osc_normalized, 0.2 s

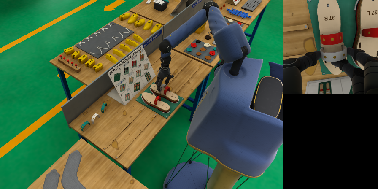R 519 -346 87, -1 4 -100, 35 94 4, 43, tips 0 -35 176, 15 49 179, -15 11 171. Base. Camera 52 930 1484, 30 -59 -74, -89 -46 0

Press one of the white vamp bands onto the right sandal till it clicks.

[0.004, -0.001, -0.050, 0.000, 0.000, 0.000, 0.63, 0.000, 0.000, 0.000, 0.000, 0.000, 0.000, 0.000, 0.000, 0.000, 0.000, 0.000, 0.000]
